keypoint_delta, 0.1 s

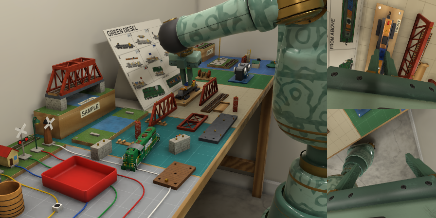R 520 128 1433, 0 100 0, 65 0 76, 110. L 90 359 1280, 12 96 24, 90 -1 -43, 12. Base. Camera 421, 0 34 94, 100 0 0

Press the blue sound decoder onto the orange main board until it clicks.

R500500500 L500503499488499506511499496 B500500500
